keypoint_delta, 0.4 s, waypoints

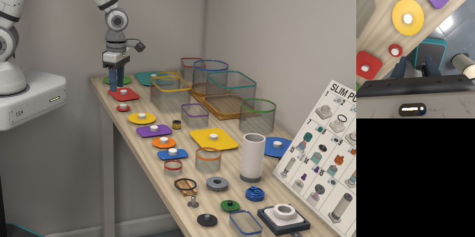R -186 554 1600, -1 100 -1, -32 -1 -95, 44. Base. Camera 671, 1 38 92, 100 -4 0

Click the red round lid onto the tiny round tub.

R510552570499500503506501501 B500500500
